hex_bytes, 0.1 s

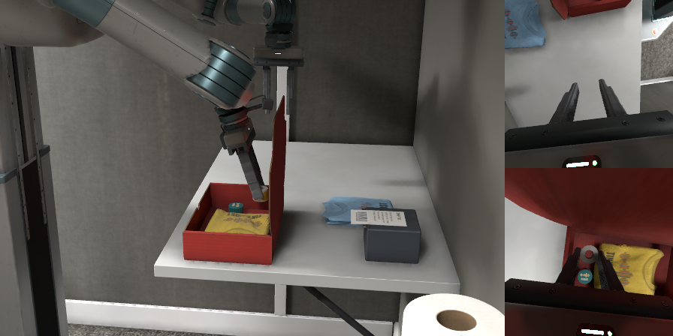R 14 563 1447, 31 95 -4, -14 0 -99, 35. L 68 422 1677, 0 100 -1, -99 0 14, 44. Base. Camera 634, 0 33 94, 100 0 0

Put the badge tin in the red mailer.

7E280785B800800800BEB800800800800800800A84800800800
